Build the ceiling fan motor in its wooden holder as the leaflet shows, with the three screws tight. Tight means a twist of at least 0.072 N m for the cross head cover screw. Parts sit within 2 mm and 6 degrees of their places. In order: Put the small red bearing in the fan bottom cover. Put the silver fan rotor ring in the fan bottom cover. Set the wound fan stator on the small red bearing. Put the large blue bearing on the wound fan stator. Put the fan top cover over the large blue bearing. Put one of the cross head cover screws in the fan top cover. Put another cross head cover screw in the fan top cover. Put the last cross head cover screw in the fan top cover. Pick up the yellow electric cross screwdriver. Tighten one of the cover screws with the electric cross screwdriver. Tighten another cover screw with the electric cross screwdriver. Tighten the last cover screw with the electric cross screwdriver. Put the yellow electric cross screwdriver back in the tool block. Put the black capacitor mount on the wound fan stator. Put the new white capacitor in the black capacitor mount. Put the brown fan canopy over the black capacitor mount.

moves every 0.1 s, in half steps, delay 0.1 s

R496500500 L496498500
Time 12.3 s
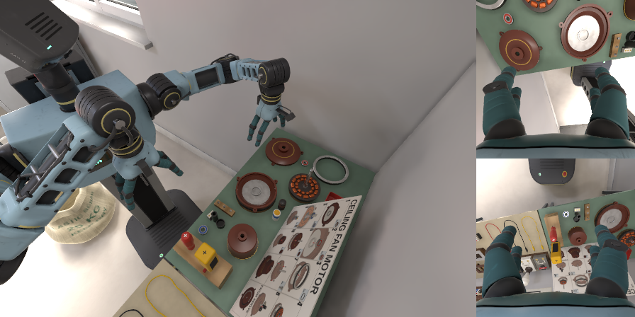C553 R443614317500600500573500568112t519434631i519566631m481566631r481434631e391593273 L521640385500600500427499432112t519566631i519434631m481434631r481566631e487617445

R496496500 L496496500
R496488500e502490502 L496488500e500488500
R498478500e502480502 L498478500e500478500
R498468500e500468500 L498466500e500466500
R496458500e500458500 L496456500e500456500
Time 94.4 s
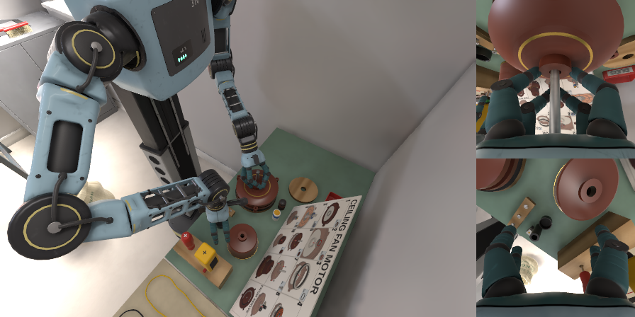C553 R479676318500600500514500401112t519434631i519566631m481566631r481435631e424582281 L514679353525578443592499539038t519527630i519472631m481496630r481506630e477619456

Lt500480494i501534486
hold
hold
R500502508t500512500i500488500m500488500r500511500 L498498502t500490497i500518495m500516491r500485492
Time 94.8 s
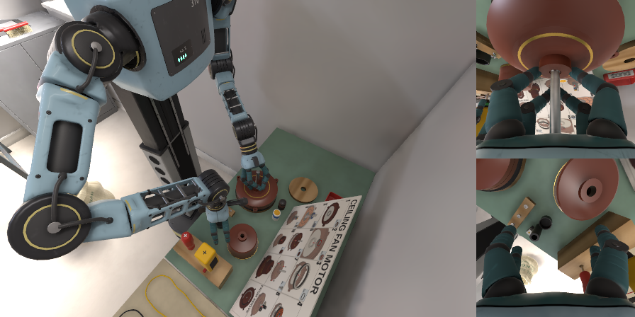C553 R479676318500600501514501401112t519434631i519566631m481566631r481435631e424582281 L514681353525579443592500539038t519527630i519472631m481496630r481506630e478619455

R500506512 Lt499500500i500499500m500499500r500499500
R500508516t500511500i500489500m500489500r500511500 Lt500502500i500498500m500498500r500502500
R500508518t500511499i500489499m500490499r500510499 Lt500504500i500496500m500496500r500504500
R502506518t500511497i500489498m500490499r500510499 Lt500510500i500490500m500485500r500516500
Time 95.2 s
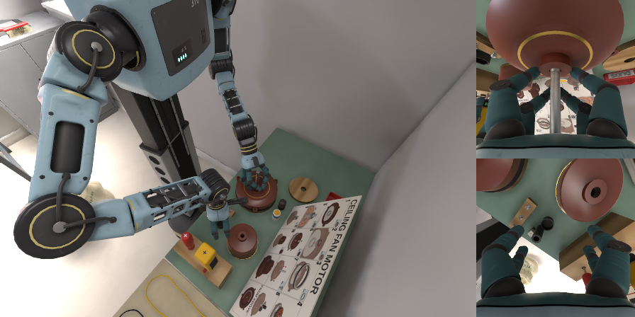C553 R479677320500600500513500401091t519447631i519554631m481554632r481446632e425583282 L514680353525578443592499539043t518529630i519470631m481493631r481508631e478619455

R502506518t500512492i500489494m500490496r500510496 Lt500517500i500484500m500470500r500529500
R502506516t500517484i500486487m500488489r500511489 Lt500511500i500490500m500472500
R500508518t500515484i500483483m500483483r500517483 Lt500502501i500498500r500518500
R500508516t499511487i500486485m500485484r500515484 Lt500495501i500504500
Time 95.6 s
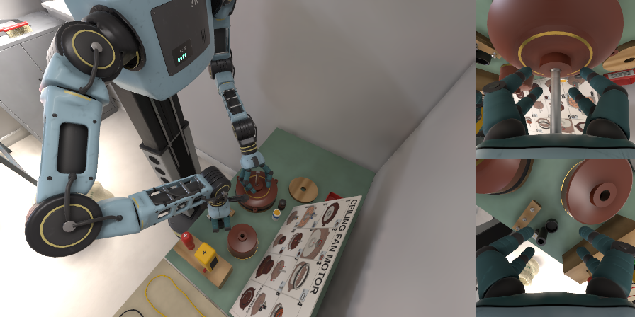C553 R480678322500600500514500401056t520466620i519538624m481540626r481459626e426585283 L513680353525579443592499539069t518543630i519457631m481467632r481533631e478619455

R500508516t499508492i500490489m500489488r500512488 L498496506
R502510518498500498500t500508496i500492493m500492492r500508492 L492480516
R502512520t500509498i500492496m500492495r500508495 L487460530
R502514520t500506499i500492498m500491497r500509497 L481442544
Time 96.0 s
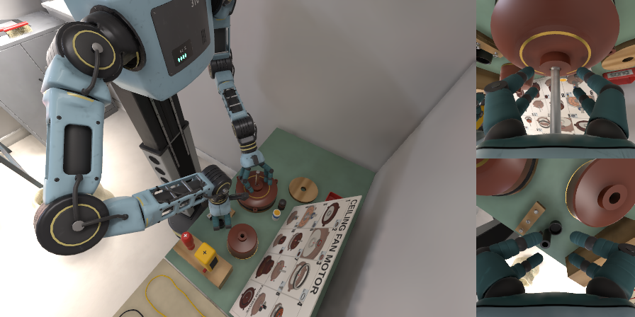C553 R480680325500600500513500401031t519478609i519524610m481526611r481474611e427587284 L513679355525579443592499539061t518538631i519461631m481462631r481537631e477618456

R502516520t500504500m500495499 L479430550e477486555
R502518520t500501500i500498500r500503500 L489420542500498502500
R501518522t500502499i500498499m500498499r500502499 L505412534504496506500
R502520520t500501500i500500501m500499500r500501500 L539408537512490514500
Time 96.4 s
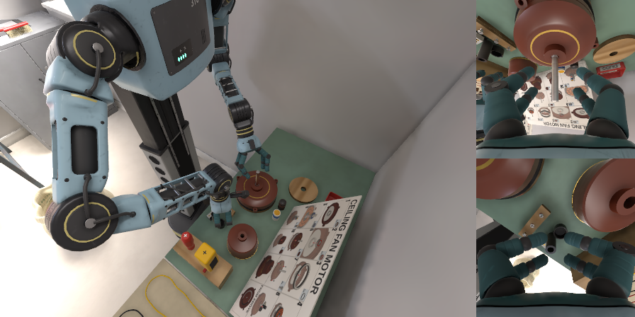C553 R481683328500600500513500401020t519483609i519518609m481520609r481481609e429590286 L510666362524579444592500539060t518538631i519461631m481462631r481538631e474616465

R502520520t500502499i500497499m500497499r500503499 L571408546520482522500
R502520520t500503498i500495497m500495497r500505497 L603424558527476525500e553512461
R502518520t500499500i500499500m500499500r500501500 L621446563531472529500e565512447
R502516518t500498501i500501501m500500501r500499501 L634474565533470529500e579508438
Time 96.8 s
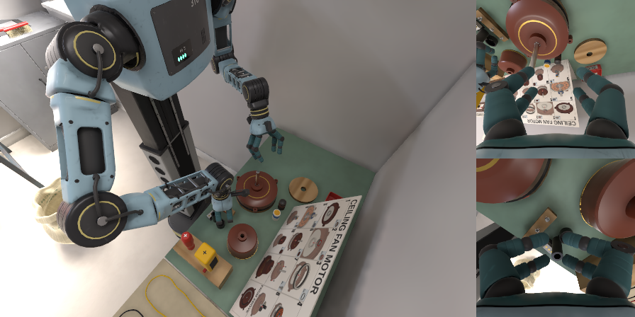C553 R481687331500600500513500401014t519485607i519515607m481516607r481485607e431593289 L523652371519588456587506550060t518538631i519461631m481462631r481538631e480617464

R500516514 L640492565533468527500e591502438
R500514512 L641508563535468525500e597492440
R500512508 L639520563535468523500e599484442
R500510504 L631530559534468521500
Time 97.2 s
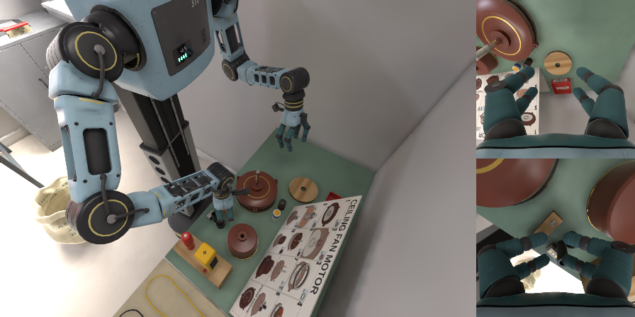C553 R482690334500600500514500401018t519483609i519517609m481517609r481483609e432596291 L548651382509597477575508566060t518538631i519461631m481462631r481538631e494618454

R498510504 L617538551532470517500
R498510504 L589540538526474513500
R498510504 L557536527520482508500
R498510504 L528522515
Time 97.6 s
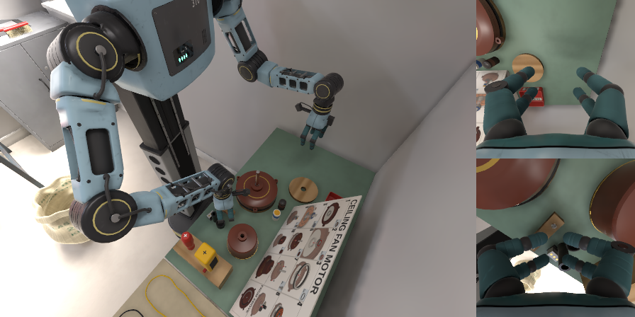C553 R482692334500600500513500401018t519483609i519517609m481517609r481483609e433597291 L567658391500600496562503579060t518538631i519461631m481462631r481538631e510613445

R498508504 L510510508506496500500
R498508504
R498508504
R500506502
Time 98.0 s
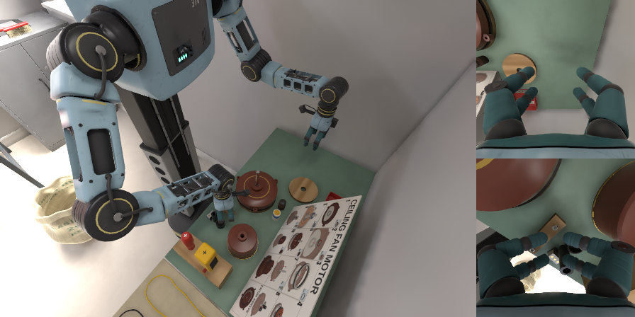C553 R482694335501600500514500401018t519483609i519517609m481517609r481483609e433598292 L569661392499600500559500580060t518538631i519461631m481462631r481538631e513612443

hold
hold
hold
R498512502
R498522502
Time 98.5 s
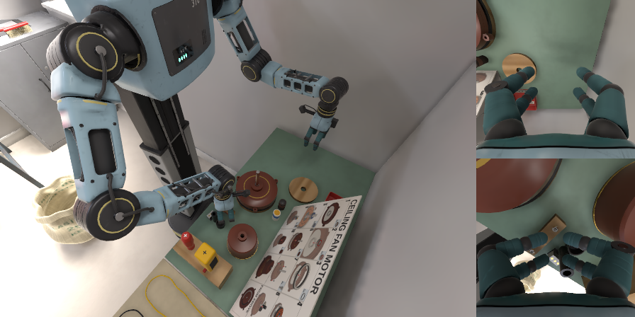C553 R482694335501600500514500401018t519483609i519517609m481517609r481483609e433598293 L569661392500600500559500580060t518538631i519461631m481462631r481538631e513612443

R498526502
R498522500e512504508
Re510502504
R498504502500500500500
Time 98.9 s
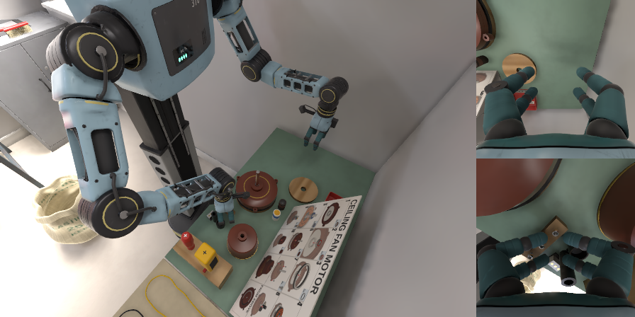C553 R482698335500600500513500401018t519483609i519517609m481517609r481483609e434600294 L569661392500600500559500580060t518538631i519461631m481462631r481538631e513612443

hold
R498500500
hold
Rt500505500i500495500m500495500r500505500
hold
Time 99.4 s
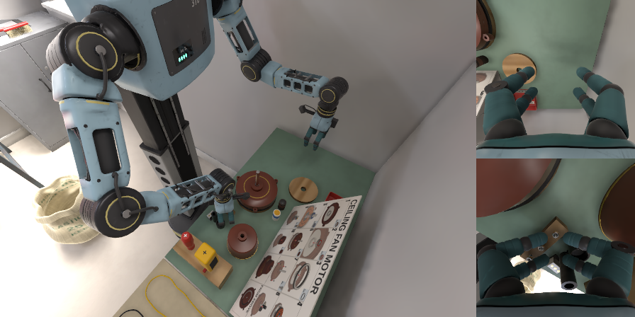C553 R482699335500600500513500401018t519483609i519517609m481517609r481483609e435600294 L569661392500600500559500580060t518538631i519461631m481462631r481538631e513612443

Rt500505500i500495500m500495500r500505500
Rt500505500i500495500m500495500r500505500
Rt500505500i500495500m500495500r500505500
Rt500505500i500495500m500495500r500505500
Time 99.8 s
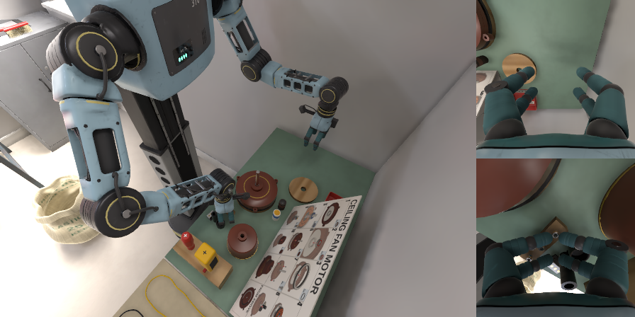C553 R482699335500600500513500401005t519490609i519511609m481511609r481489609e435600294 L569661392500600500559500580060t518538631i519461631m481462631r481538631e513612443

Rt500505500i500495500m500495500r500505500
Rt500500499i500499500m500499500r500501500
Rt500501499i500497498m500498498r500502498
Rt500502498i500496496m500497497r500503497
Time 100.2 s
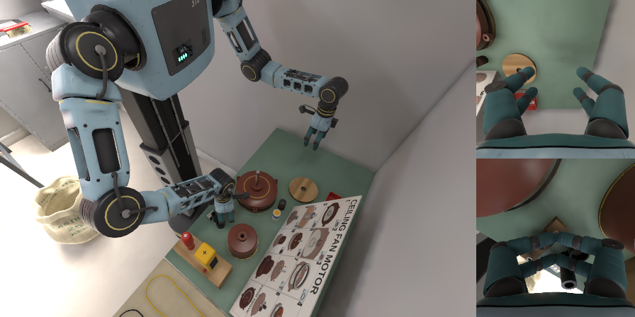C553 R482699335501600500513500401000t519492609i519508609m481507609r481493609e435599294 L569661392500600500559500580060t518538631i519461631m481462631r481538631e513611443

R498498502i500496497 L498498500
R498486502i500496498
R498474502
R500466502
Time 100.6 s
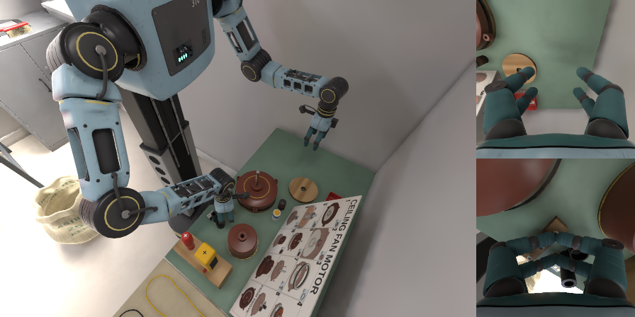C553 R482698335500600500513500401000t519492609i519508609m481506608r481494608e434599294 L569660392500600500559500580060t518538631i519461631m481462631r481538631e513612443

R500460502
R506446504500496500500
R514428510500490500500
R534408517500474500500
